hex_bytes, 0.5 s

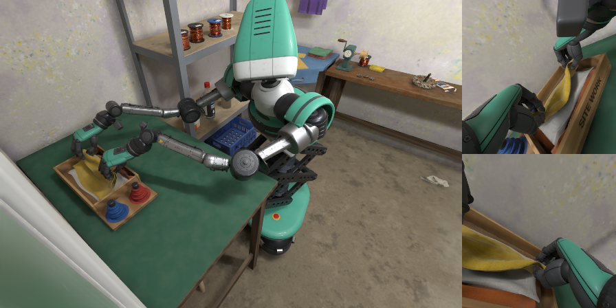R -593 634 677, -29 92 -25, -69 -38 -62, 0, tips 16 42 122, 21 57 125, 4 58 125, -13 53 122, -28 55 110. L -444 626 578, -37 92 -11, 88 38 27, 0, tips 16 -43 122, 22 -56 125, 4 -55 124, -13 -52 121, -27 -54 109. Base. Camera 1488, -1 68 73, 100 1 0

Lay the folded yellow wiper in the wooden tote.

7F173988F8CF803806FFF8008008008008008008008008008008008008008008008598C287D735802804FF6800800800800800800800800800800800800800800800800800800
